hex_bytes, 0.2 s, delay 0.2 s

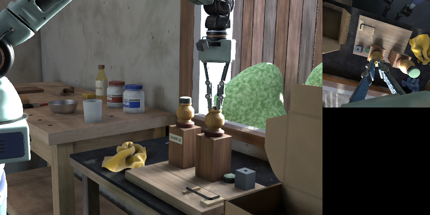R 160 202 1133, 0 100 0, -92 0 39, 12. Base. Camera 1260, 0 19 98, 100 -1 0

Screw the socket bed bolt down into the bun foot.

8008008007F67F5DB5EED800800800
